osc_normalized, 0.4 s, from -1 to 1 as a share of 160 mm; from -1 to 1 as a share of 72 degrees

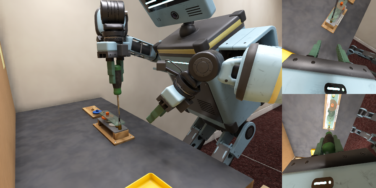R 487 75 223, 0 0 -100, -86 -52 0, 29. L 409 210 125, 32 -58 -75, -87 -49 1, 50. Base. Camera 658 641 322, -41 -88 -25, -91 42 -2

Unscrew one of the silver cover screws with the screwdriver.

[-0.001, 0.006, -0.025, -0.005, -0.001, 0.089, 0.99, 0.000, 0.000, 0.000, 0.000, 0.000, 0.000, 0.08, 0.000, 0.000, 0.000]
